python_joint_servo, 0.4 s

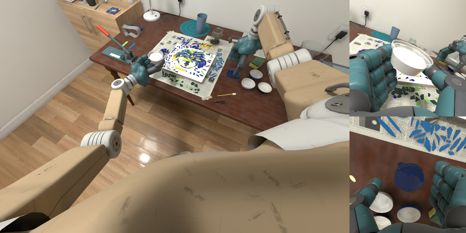R joints 42 48 46 40 -96 12, 573 -606 77, 1 1 -100, 85 -52 0, 113, tips 0 -71 180, 43 68 184, 14 68 184, -14 68 184, -43 68 184. L joints 36 -4 51 97 -48 14, 700 -109 125, 50 -87 1, -79 -45 41, 55, tips 0 43 180, 43 -38 184, 14 -38 184, -14 -38 184, -43 -38 184. Torso joints 485. Camera 89 -25 612, 42 -14 -90, -31 -95 0
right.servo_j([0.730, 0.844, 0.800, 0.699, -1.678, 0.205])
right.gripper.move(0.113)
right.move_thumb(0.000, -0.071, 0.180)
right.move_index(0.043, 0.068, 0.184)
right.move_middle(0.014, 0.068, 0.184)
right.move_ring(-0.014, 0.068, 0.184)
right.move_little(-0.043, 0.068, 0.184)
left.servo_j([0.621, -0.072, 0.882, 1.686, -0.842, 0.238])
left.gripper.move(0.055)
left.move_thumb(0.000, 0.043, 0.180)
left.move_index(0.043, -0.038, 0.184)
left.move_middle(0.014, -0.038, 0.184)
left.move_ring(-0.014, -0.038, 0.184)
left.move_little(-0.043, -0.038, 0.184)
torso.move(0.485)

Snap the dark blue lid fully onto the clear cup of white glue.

right.servo_j([0.732, 0.846, 0.728, 0.688, -1.625, 0.137])
left.servo_j([0.622, -0.071, 0.881, 1.687, -0.843, 0.237])
left.gripper.move(0.041)
left.move_thumb(0.000, 0.028, 0.177)
left.move_index(0.043, -0.032, 0.183)
left.move_middle(0.014, -0.031, 0.183)
left.move_ring(-0.014, -0.031, 0.183)
left.move_little(-0.043, -0.031, 0.183)
